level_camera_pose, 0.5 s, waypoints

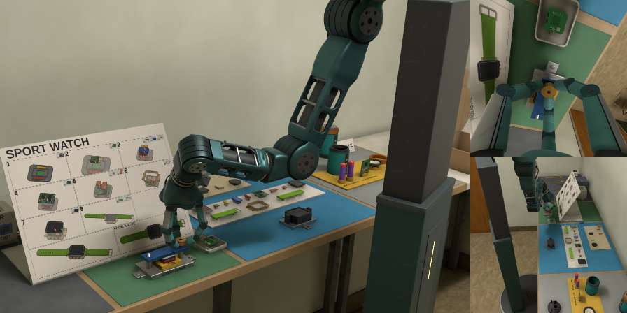R -97 636 1268, 0 100 0, 46 0 -89, 23, tips 0 -20 151, 17 10 151, -17 10 152. Base. Camera 694, 1 32 95, 100 -5 0
R476659567500600500546500411023t500500500i500500500m500500500 B500500500

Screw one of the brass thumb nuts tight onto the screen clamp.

R476659567501600500599499488023i499500500m501499499
